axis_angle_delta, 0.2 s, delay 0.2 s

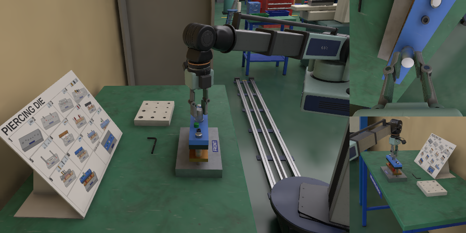R 444 619 167, 0 0 -100, -67 -74 0, 25. Base. Camera 175 1352 556, 39 -80 -46, -91 -42 -4

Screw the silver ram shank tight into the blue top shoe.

position: 0.0 0.0 0.0; rotation: 0.00 0.00 1.00 22.2; gripper: 1.8
